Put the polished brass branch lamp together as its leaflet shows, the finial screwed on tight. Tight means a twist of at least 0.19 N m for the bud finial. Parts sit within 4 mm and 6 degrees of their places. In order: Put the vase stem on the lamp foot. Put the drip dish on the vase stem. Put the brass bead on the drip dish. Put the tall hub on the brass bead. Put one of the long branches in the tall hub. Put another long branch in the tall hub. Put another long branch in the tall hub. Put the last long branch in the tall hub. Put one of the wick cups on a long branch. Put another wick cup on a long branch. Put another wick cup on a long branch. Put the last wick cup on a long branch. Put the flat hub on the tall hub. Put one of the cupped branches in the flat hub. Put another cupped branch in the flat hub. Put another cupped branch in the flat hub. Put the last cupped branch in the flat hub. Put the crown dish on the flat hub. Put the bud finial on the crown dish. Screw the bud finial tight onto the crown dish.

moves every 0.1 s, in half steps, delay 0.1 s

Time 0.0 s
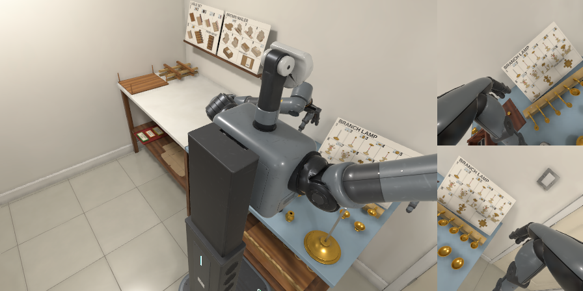C539 R678665386499600500577500564096t517487622i529606624m506607625r482607621e609566319 L609660485499600500423499436096t517513622i529394623m506393625r482393621e517649509

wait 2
Rr501490501
Rr504458495
Rr505437468
Rr503450449
Rr501479455
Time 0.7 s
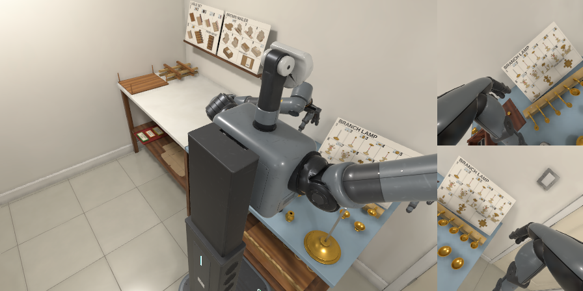C539 R678665386499600500577500564096t517487622i529606624m506607625r485576620e609566319 L609660485499600500423499436096t517513622i529394623m506393625r482393621e517649509

hold
Rr500500493
hold
R500500503r500500499
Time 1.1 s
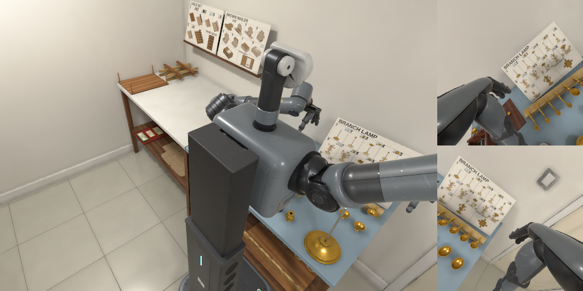C539 R678665386499600500577500564096t517487622i529606624m506607625r487540568e609566319 L609660485499600500423499436096t517513622i529394623m506393625r482393621e517649509

R504496508504498498500
R508492519512496494500
R512488533519494492500
R515482545524494489500
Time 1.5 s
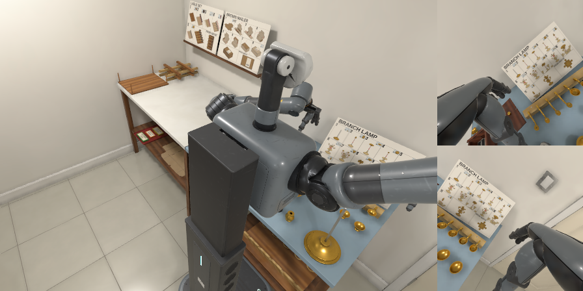C539 R679665388501600504576496565096t517487622i529606623m506607625r487540567e610568317 L609660485499600500423499436096t517513622i529394623m506393625r482393621e517649509

R518478558530494485500
R520474572534494483500
R521470580537498486500
R520470587537504491500e546580480
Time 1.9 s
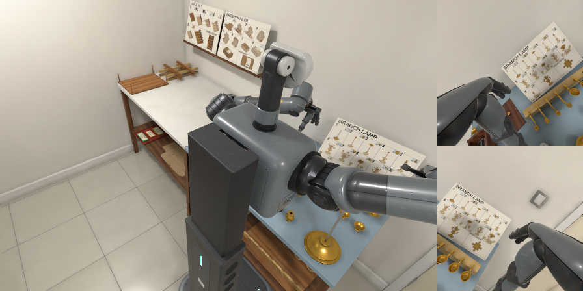C539 R684660401511596525571475565096t517487622i529606623m506607625r487540567e615580309 L609660485499600500423499436096t517513622i529394623m506393625r482393621e517649509

R517474595538510500500e555590492
R508488600534514512500e564596509
R494500605527514521500e564588525
R477512604518512529500e562574544
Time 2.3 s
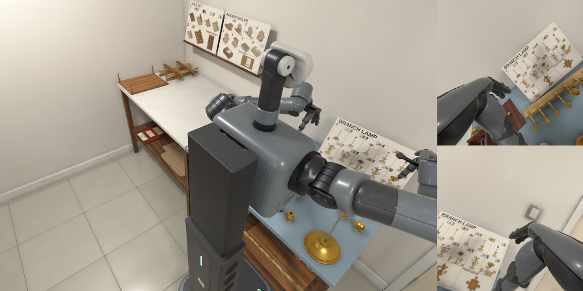C539 R688654418514587547574459554096t517487622i529606623m506607625r487540567e626597308 L609660485499600500423499436096t517513622i529394623m506393625r482393621e517649509

R459526597508506532500e556560555
R444536588497500533500
R435540573491498531500
R434540558488496529500
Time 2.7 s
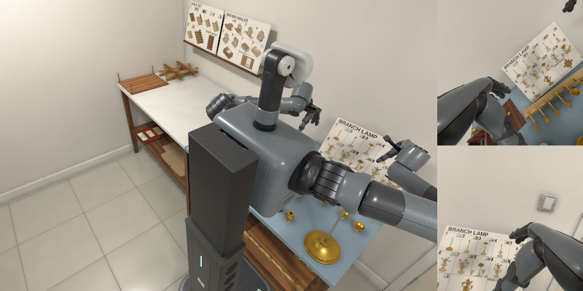C539 R680659442496584555585474545096t517487622i529606623m506607625r487540567e639611318 L609660485499600500423499436096t517513622i529394623m506393625r482393621e517649509

R438536543486494524500
R448530530485494519500
R461520520489494514500e513500526
R474512510494496508500e507496513
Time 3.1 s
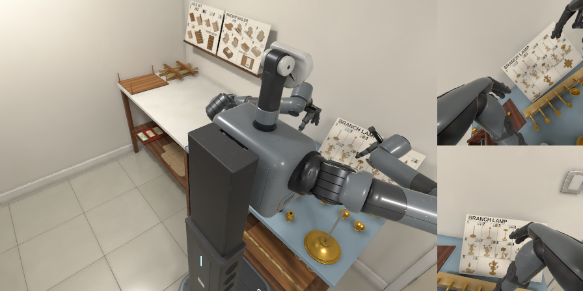C539 R667666452479586547587493550096t517487622i529606623m506607625r487540567e645615328 L609660485499600500423499436096t517513622i529394623m506393625r482393621e517649509

R489504504
hold
hold
hold
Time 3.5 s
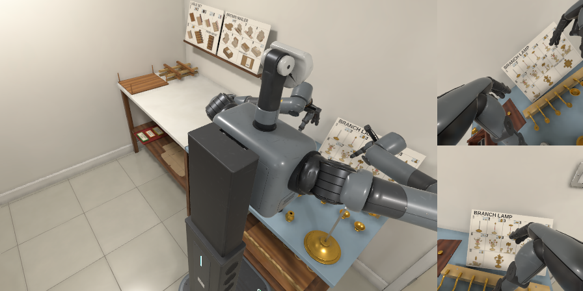C539 R663669454474587543586500552096t517487622i529606623m506607625r487540567e646615330 L609660485499600500423499436096t517513622i529394623m506393625r482393621e517649509

Rt500502501i500499501m500498500 L483476512
Rt500507502i499493501m500493500 L463452527500502500500
Rt500511502i499489501m500488500 L443440544500504500500
Rt500510501i499486501m500488500 L427436554500504500500
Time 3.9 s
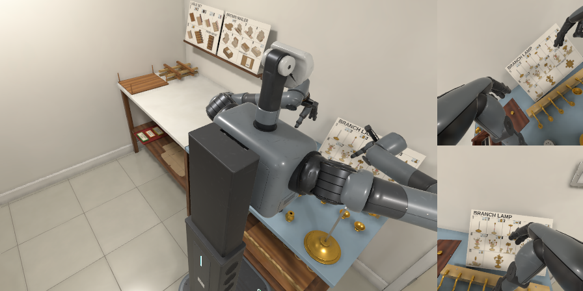C539 R663669454474586543586500552093t517492623i529601625m506602625r487540567e646615330 L604653489499600500422499437096t517513622i529394623m506393625r482393621e514648510

Rt500512500i499488500m500488500 L415434563500506500500e414472506
Rt500510500i500496500m500490500 L411432568500506500500e402460502
Rt500503500i500496500m500495500 L410432569502506501500e394446496
Rt500504500i500497500m500497500 L410432566502506501500e401454486
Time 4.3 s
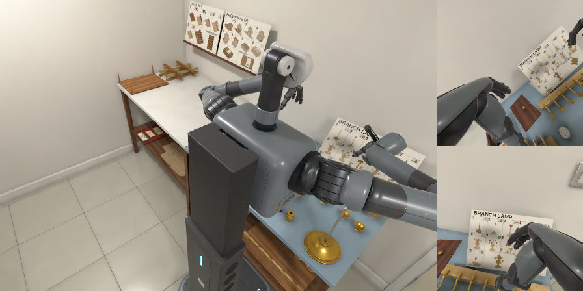C539 R663669454474586543586500552066t517506624i527588625m506587625r487540567e646615330 L586639503500600500420500440096t517513622i529394623m506393625r482393621e496642512

Rt500506500m500498500r500500499 L410432566499506502500e416462480
Rt500500499i500499500r500500499 L411432568499504502500e429464477
Rt500501500i500498500m500498500 L413432569502504501500e443474478
Rt500499500i500499500m500499500r500500501 L410432569502506501500e455474480
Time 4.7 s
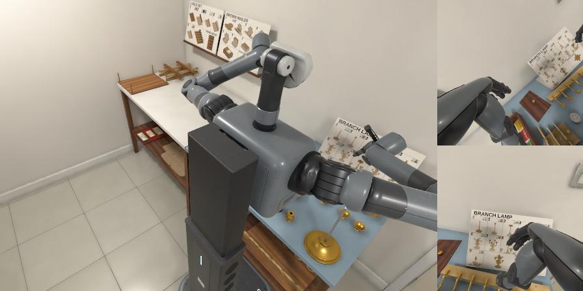C539 R663669454474586543586500552060t517509624i527585625m506585625r487540566e646615330 L569626516500600500417500444096t517513622i529394623m506393625r482393621e477633508

Rm500501500 L410434569499506502500e461470482
Ri500501500m500501500 L410434569499504502500e467464484
L409432571500504500500e474462487
L410432569502506501500e473458486
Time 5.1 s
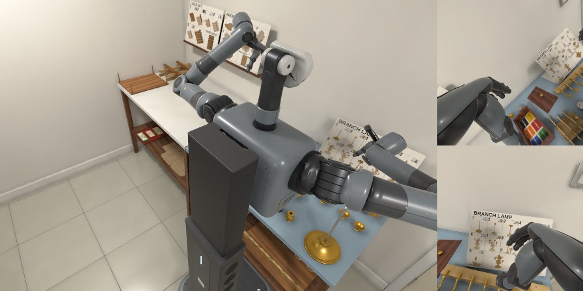C539 R663668454474587543586500552060t517508624i527585625m506585625r487540567e646615330 L548610533500600500415500448096t517513622i529394623m506393625r482393621e468627504

L410434569502506501500e483454492
Re500502500 L413436569502504501500e497456498
L414446567500504500500e497452498
L419464561500504500500e490460490
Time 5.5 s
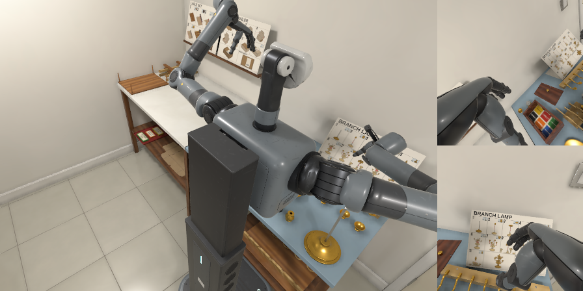C539 R663668454474586543586500552061t517508624i527585625m506585625r487540567e646615330 L531597546500600500413500451096t517513622i529394623m506393625r482393621e465618502

L437498547
L460524532
L482522516
L496510505
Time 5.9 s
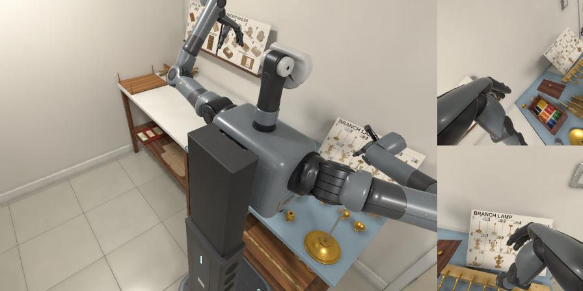C539 R663668454474587543586500552061t517508624i527585625m506585625r487540567e646615330 L517596557501600500412501453096t517513622i529394623m506393625r482393621e463615501

hold
hold
hold
hold
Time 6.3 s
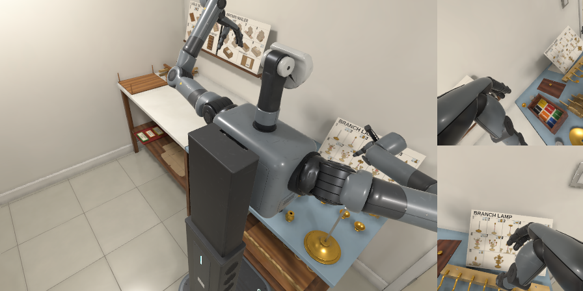C539 R663669454474587543586500552061t517508624i527585625m506585625r487540567e646615330 L517596557500600500412500453096t517513622i529394623m506393625r482393621e463616501

B499500499
B491500490
B477501474
R496496492500500500500 B462502455
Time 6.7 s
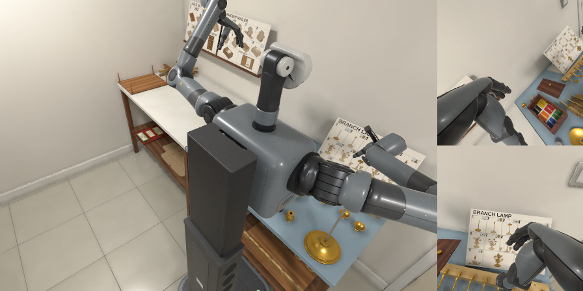C539 R663669451475587543586500550061t517508624i527585625m506585625r487540567e644615328 L519597557500600499411500454096t517513622i529394623m506393625r482393621e463616501

R494492485 L493492487 B451503443
B446503440
B448503443
B456502452
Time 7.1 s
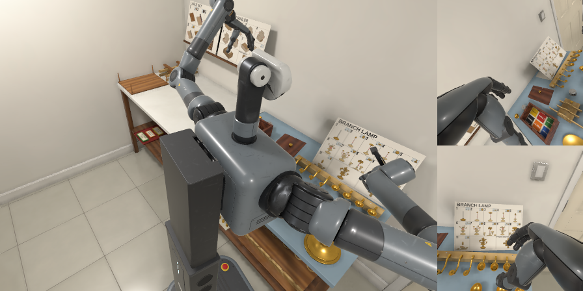C539 R653668413483586547594500535061t517508624i527585625m506585625r487540567e618615299 L529596542500600500405500470096t517513622i529394623m506393625r482393621e466616498

L504508511 B469501467
L507508511499500502500 B485500486
R505506509 L507504508 B491500503
B482500516
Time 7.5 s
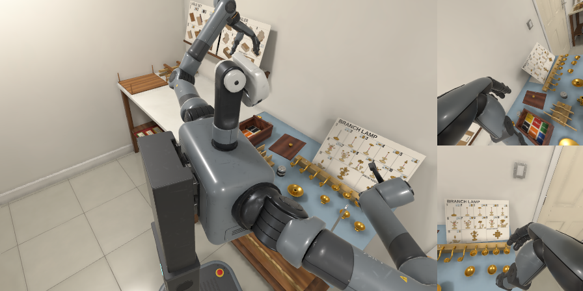C539 R645668396487586549596499527061t517508624i527585625m506585625r487540567e596615282 L533596535500600500402500478096t517513622i529394623m506393625r482393621e467616496

B467499527
L478494493 B454499536
B446498543
R482490491 B443498545
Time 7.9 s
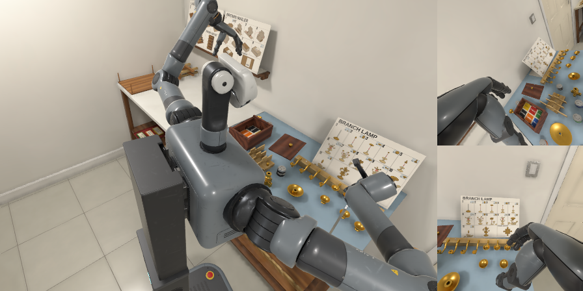C539 R635670403482587547594501534061t517508624i527585625m506585625r487540567e591615284 L513597534499600499404499472096t517513622i529394623m506393625r482393621e446616488

B444498544
R510506503 B451498537
B462499529
B476499518
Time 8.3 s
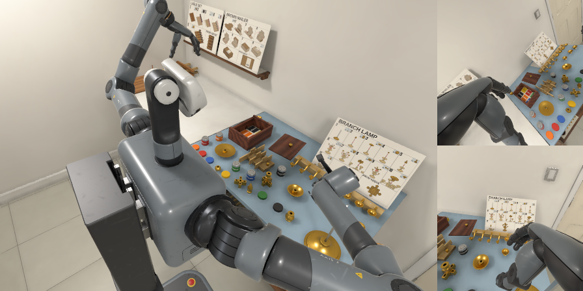C539 R603668408477587544589500546061t517508624i527585625m506585625r487540567e580615286 L463596520500600500409500458096t517513622i529394623m506393625r482393621e411616469

R506502499 L508502503
L508502503
hold
hold
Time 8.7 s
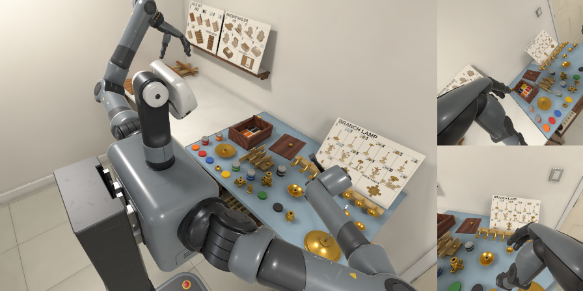C539 R599668408476587544588500548061t517508624i527585625m506585625r487540567e577615286 L457597518500600500410500456096t517513622i529394623m506393625r482393621e402616464

hold
hold
hold
hold
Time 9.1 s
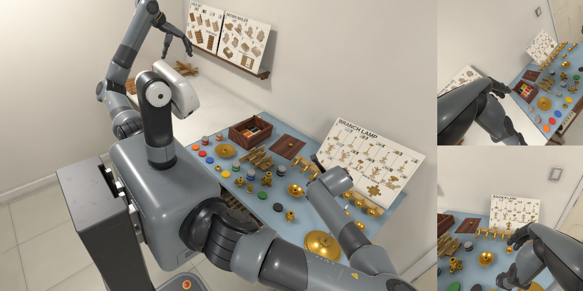C539 R599668408476587544588500548061t517508624i527585625m506585625r487540567e577615285 L458596518500600500410500457096t517513622i529394623m506393625r482393621e402616464

hold
hold
R485500509500498500500
R470508519500494500500
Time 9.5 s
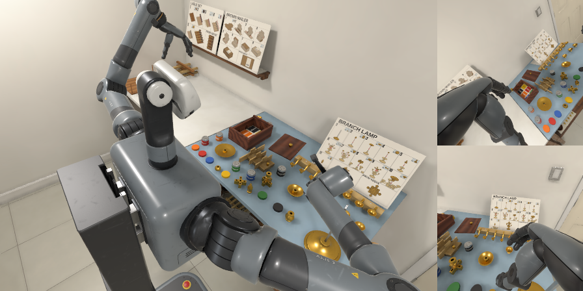C539 R600669408476587544588500548061t517508624i527585625m506585625r487540567e577615285 L459597518500600500410500457096t517513622i529394623m506393625r482393621e402616464

R466546521500492500500
R469588516500490500500
R480614510500490500500
R489622504500490500500e498568516
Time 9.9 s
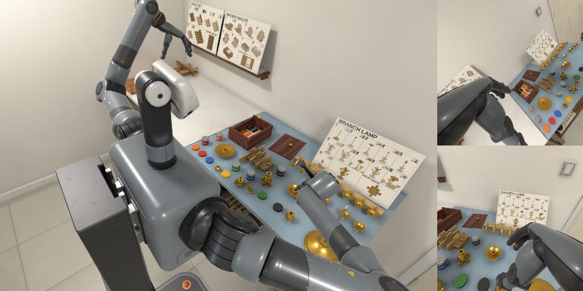C539 R593678412474587542585500553061t517508624i527585625m506585625r487540567e579622289 L458597518500600500410500457096t517513622i529394623m506393625r482393621e402616464

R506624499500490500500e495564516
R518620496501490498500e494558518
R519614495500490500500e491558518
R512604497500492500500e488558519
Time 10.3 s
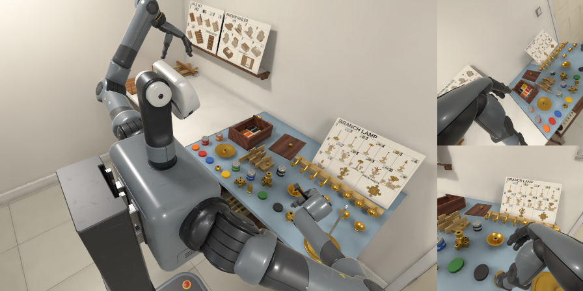C539 R594708413470587539580500560061t517508624i527585625m506585625r487540567e578636293 L458597518500600500410500457096t517513622i529394623m506393625r482393621e402616464

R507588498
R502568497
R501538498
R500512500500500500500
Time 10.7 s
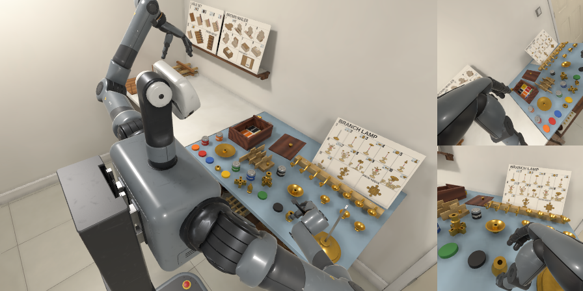C539 R595725412469587539578500562061t517508624i527585625m506585625r487540567e575647297 L458597518500600500410500457096t517513622i529394623m506393625r482393621e402616464

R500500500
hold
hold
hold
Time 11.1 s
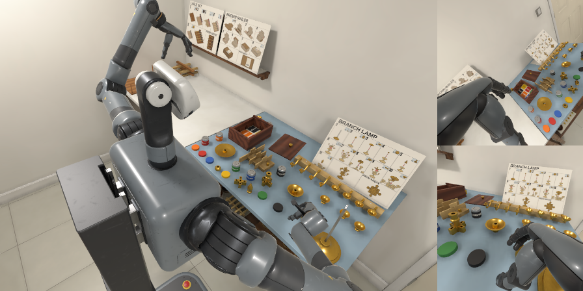C539 R595725412469587539578500563061t517508624i527585625m506585625r487540567e575648297 L458597518500600500410500457096t517513622i529394623m506393625r482393621e402616464

R527498495501524498500
R556498490501548498500
R565502488500558500500
R561500490500554500500e478540508
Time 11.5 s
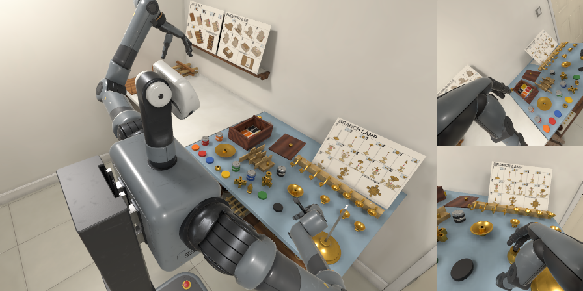C539 R601725411476587544588500548061t517508624i527585625m506585625r487540567e572654296 L458597518500600500410500457096t517513622i529394623m506393625r482393621e402616464

R539500492501534498500e488522509
R514500498501514498500
hold
hold
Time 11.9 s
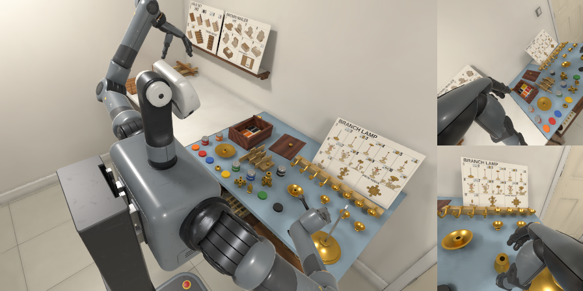C539 R610725410488587549597500524061t517508624i527585625m506585625r487540567e569659297 L458597518500600500410500457096t517513622i529394623m506393625r482393621e402616464

R502512517
R507526531
R506532525
R504534508
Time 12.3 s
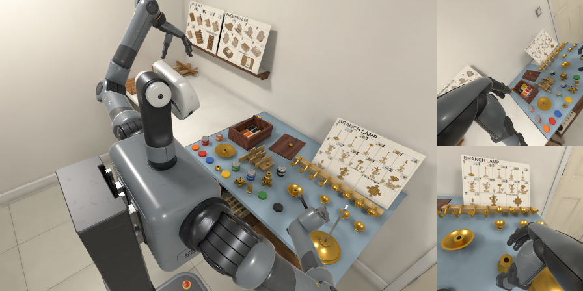C539 R611729414488586549597500524061t517508624i527585625m506585625r487540567e569661301 L458597518500600500410500457096t517513622i529394623m506393625r482393621e402616464

R500534500
R498530496500500500500
R500520497
hold
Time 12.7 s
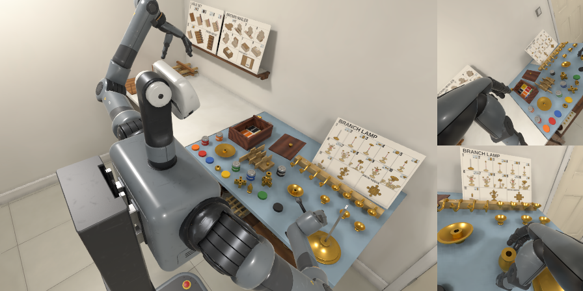C539 R611736414488587549597500524061t517508624i527585625m506585625r487540567e566665304 L458597518500600500410500457096t517513622i529394623m506393625r482393621e402616464

hold
Rt500502500i500498500m500497500
Rt500508500i499492500m500492500
Rt500511500i499489500m500488500
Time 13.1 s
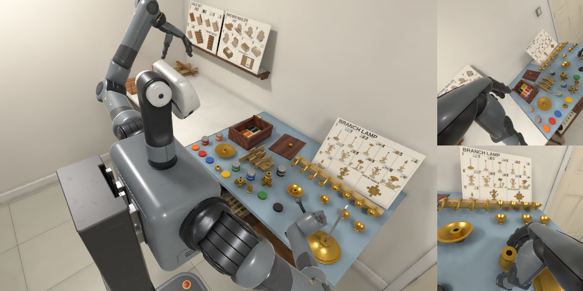C539 R611736414488587549597500524058t517509624i527584625m506584625r487540567e566666304 L458597518500600500410500457096t517513622i529394623m506393625r482393621e402616464

Rt500511500i499488500m500488500
Rt500510500i499488500m500488500
Rt500497500i499494500m500495500
Rt500500499i500498499m500500499
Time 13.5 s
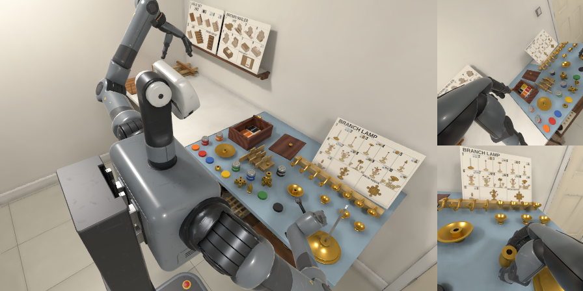C539 R611736414488587549597500524035t517518624i526570625m506569625r487540567e566666304 L458597518500600500410500457096t517513622i529394623m506393625r482393621e402616464

Rt501511498i500495498m500497498r500500498
Rt502523495i499491498m500492497r500500497
Rt502527493i499488497m500489496r500500497
Rm500488496r500500497
Rt502525493i499486496m500487495r500500497
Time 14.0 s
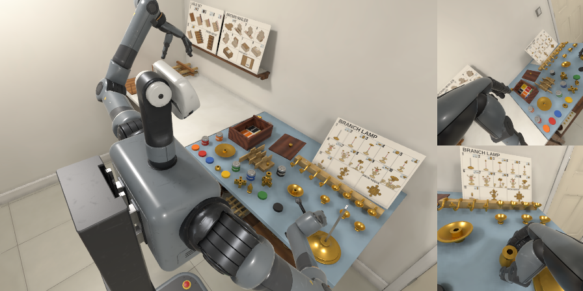C539 R611736414488587549597500524032t517521623i526570625m506569624r487540564e566666304 L458597518500600500410500457096t517513622i529394623m506393625r482393621e402616464

Rr500500497
Rr500500497
hold
Rt504525494r500501497
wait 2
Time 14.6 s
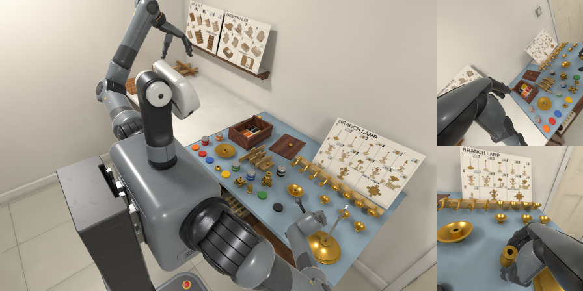C539 R611736414488587549597500524031t516521623i526569624m506569624r487541559e566666304 L458597518500600500410500457096t517513622i529394623m506393625r482393621e402616464

R501498498m500487496r500501499
hold
hold
hold
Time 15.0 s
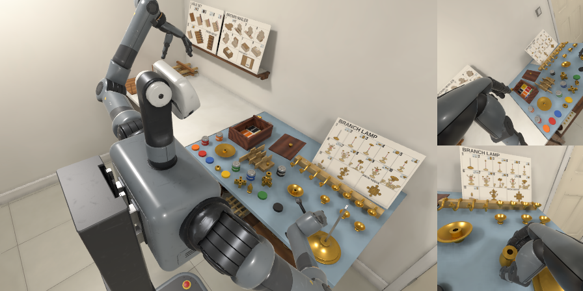C539 R611736414488587549597500524031t517521623i526569624m506569624r487542557e566666304 L458597518500600500410500457096t517513622i529394623m506393625r482393621e402616464

R498480499
R498462499
R500454500e519472489
R500450500
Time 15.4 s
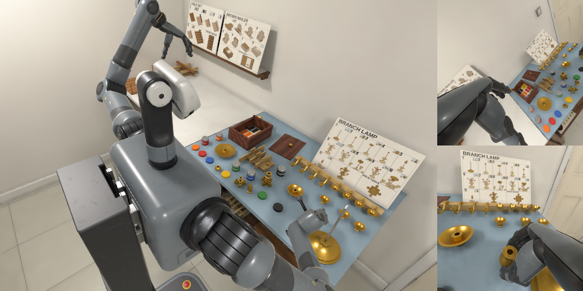C539 R611732414488587549597500524031t517521623i526569624m506569624r487542557e567664303 L458597518500600500410500457096t517513622i529394623m506393625r482393621e402616464

R504418501
R513384500500502500500
R521366499500504500500e538428481
R526364500e536422487
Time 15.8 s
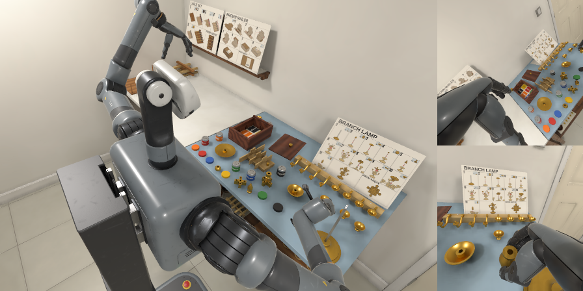C539 R613712414489587549597500523031t517521623i526569624m506569624r487542557e572655299 L458597518500600500410500457096t517513622i529394623m506393625r482393621e402616464

R529362495500504500500e528424487
R531362486e522424482
R529368467499502502500e513422467
R522376443499504502500e501420450
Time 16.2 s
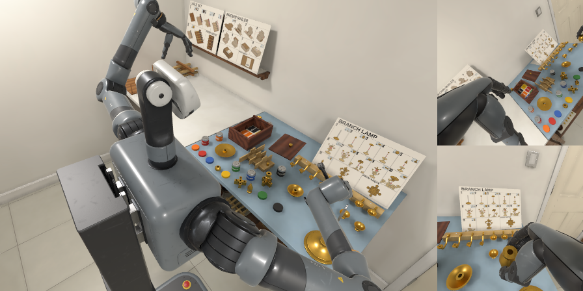C539 R620683412490587549598499520031t517521624i526569624m506569624r487542557e578639295 L458597518500600500410500457096t517513622i529394623m506393625r482393621e402616464

R513394416500504500500e484416426
R507414394e466410410
R503434386502502501500e447400405
R504452391500504500500
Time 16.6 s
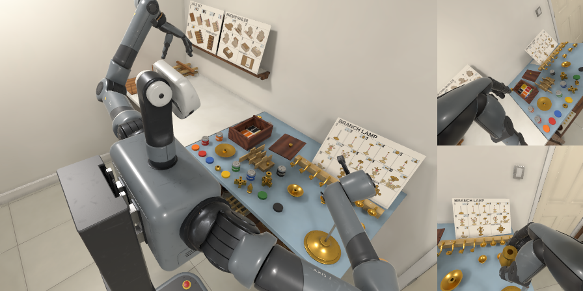C539 R622663393491587549598500518031t517521624i526569624m506569624r487542557e574621280 L458597518500600500410500457096t517513622i529394623m506393625r482393621e402616464

R504488414
R505518442
R505522471
hold
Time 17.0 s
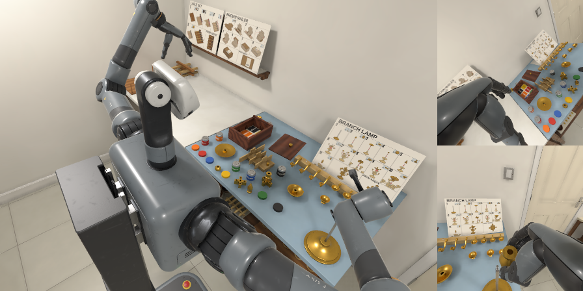C539 R622661377492587549599499516031t517521624i526569624m506569624r487542557e564606268 L458597518500600500410500457096t517513622i529394623m506393625r482393621e402616464

hold
R498498499
hold
hold
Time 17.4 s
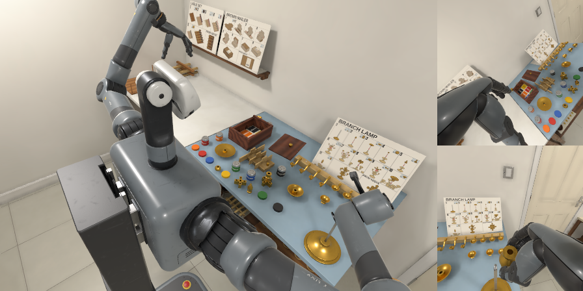C539 R623662376492587549599500517031t517521624i526569624m506569624r487542557e563605267 L458597518500600500410500457096t517513622i529394623m506393625r482393621e402616464

R498498499
hold
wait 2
R490498520498492499500
R482502539497484495500
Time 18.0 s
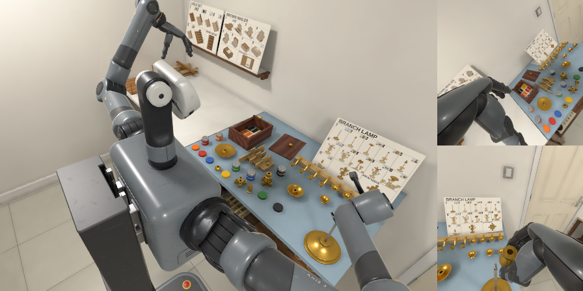C539 R622662376492587549599500517031t517521624i526569624m506569624r487542557e563605267 L458597518500600500410500457096t517513622i529394623m506393625r482393621e402616464

R486510534497486495500
R492516519498492499500t504525493m500486495r500501499
R495520506
R496520499
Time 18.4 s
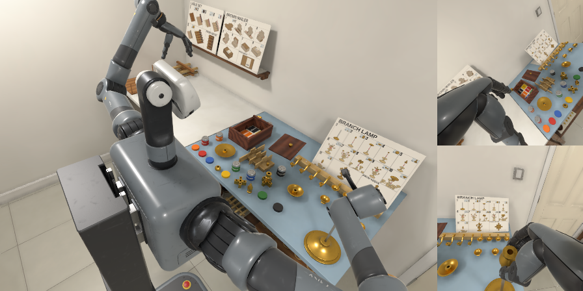C539 R620664382490588546597498525031t517521624i526569624m506569624r487542557e567611270 L458597518500600500410500457096t517513622i529394623m506393625r482393621e402616464

R498514499501500498500
R500508500
R500504500
R500504500
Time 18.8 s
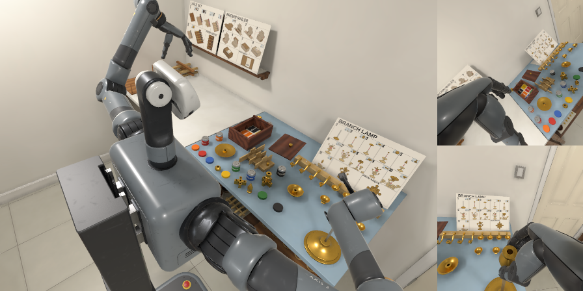C539 R619668383490588547597498526031t518521624i526569624m506568624r486543556e567613270 L458597518500600500410500457096t517513622i529394623m506393625r482393621e402616464

hold
hold
hold
R498532499
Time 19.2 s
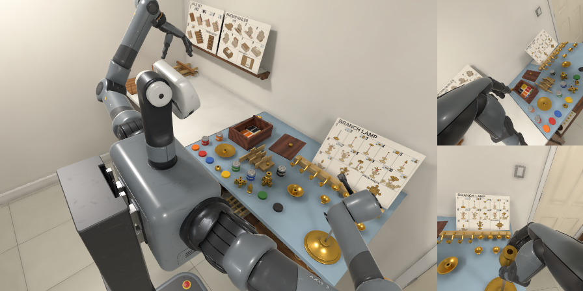C539 R619669383490588547597498526031t518521624i526569624m506568624r486543556e567613270 L458597518500600500410500457096t517513622i529394623m506393625r482393621e402616464

R498568499t502525493i499487497
R498586499
R498584499
R498582499500500500500
